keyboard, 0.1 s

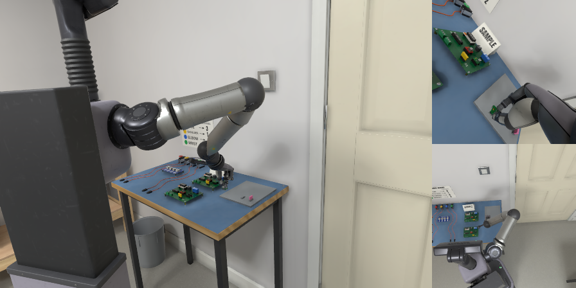R 5 430 988, 2 100 1, 64 -2 77, 0, tips 13 30 104, 13 47 106, 5 38 53, -8 35 47. Base. Camera 495, -2 25 97, 100 7 0

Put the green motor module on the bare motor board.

> a27 f1 w5 e1
